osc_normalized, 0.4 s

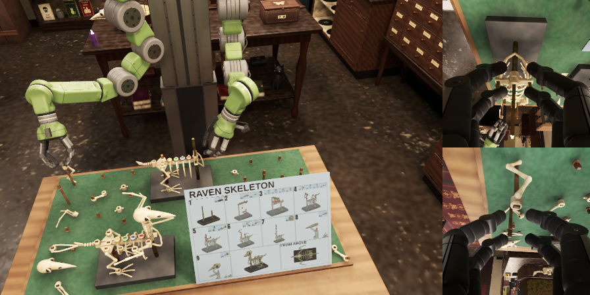R 416 -491 155, 49 6 -87, -17 99 -2, 24, tips 18 -20 146, 18 20 146, -18 19 147, -18 -19 147. L 477 52 192, 0 -46 -89, 100 1 -1, 24, tips 18 20 147, 18 -20 146, -18 -19 146, -18 19 146. Base. Camera 1310 14 979, -73 7 -69, 13 99 -4

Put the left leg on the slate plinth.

[-0.005, 0.000, -0.097, -0.008, -0.010, 0.001, 0.63, 0.000, 0.000, 0.000, 0.000, 0.000, 0.000, 0.000, 0.000, 0.000, 0.000, 0.000, 0.000, 0.000, 0.000, 0.000, 0.000, 0.000, 0.000, 0.62, 0.000, 0.000, 0.000, 0.000, 0.000, 0.000, 0.000, 0.000, 0.000, 0.000, 0.000, 0.000, 0.000, 0.000, 0.000]
